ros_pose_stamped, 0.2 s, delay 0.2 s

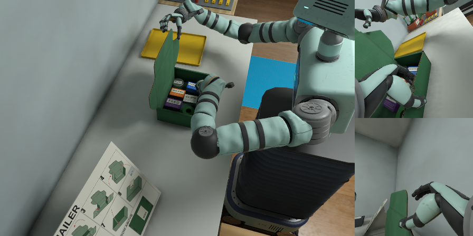R 607 -129 1064, -21 92 -32, 66 37 65, 59, tips 12 4 104, 18 75 105, 4 75 105. L 431 -13 866, -12 -12 -99, -70 71 0, 40, tips 13 -13 104, 17 -66 105, 3 -66 105. Base. Camera 326 817 1812, 16 -58 -80, -96 -27 1
right_pose: {position: {x: 0.6070, y: -0.1292, z: 1.0642}, orientation: {x: -0.235, y: -0.776, z: -0.507, w: 0.291}}
right_gripper: {position: 0.0586}
right_thumb: {thumb_x: 0.0123, thumb_y: 0.0036, thumb_z: 0.1045}
right_index: {index_x: 0.0177, index_y: 0.0746, index_z: 0.1055}
right_middle: {middle_x: 0.0036, middle_y: 0.0749, middle_z: 0.1050}
left_pose: {position: {x: 0.4311, y: -0.0133, z: 0.8657}, orientation: {x: 0.379, y: -0.921, z: 0.032, w: 0.078}}
left_gripper: {position: 0.0403}
left_thumb: {thumb_x: 0.0126, thumb_y: -0.0127, thumb_z: 0.1043}
left_index: {index_x: 0.0174, index_y: -0.0657, index_z: 0.1050}
left_middle: {middle_x: 0.0035, middle_y: -0.0656, middle_z: 0.1051}
base: {forward: 0.0000, left: 0.0000, turn_left: 0.000}

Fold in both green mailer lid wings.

right_pose: {position: {x: 0.6068, y: -0.0877, z: 1.0622}, orientation: {x: -0.194, y: -0.797, z: -0.524, w: 0.229}}
right_gripper: {position: 0.0587}
right_index: {index_x: 0.0177, index_y: 0.0746, index_z: 0.1054}
right_middle: {middle_x: 0.0037, middle_y: 0.0748, middle_z: 0.1050}
left_pose: {position: {x: 0.4313, y: -0.0124, z: 0.8656}, orientation: {x: 0.379, y: -0.921, z: 0.032, w: 0.078}}
left_gripper: {position: 0.0400}
left_thumb: {thumb_x: 0.0122, thumb_y: -0.0129, thumb_z: 0.1042}
left_index: {index_x: 0.0175, index_y: -0.0658, index_z: 0.1050}
left_middle: {middle_x: 0.0033, middle_y: -0.0653, middle_z: 0.1052}
base: {forward: 0.0002, left: 0.0000, turn_left: 0.000}
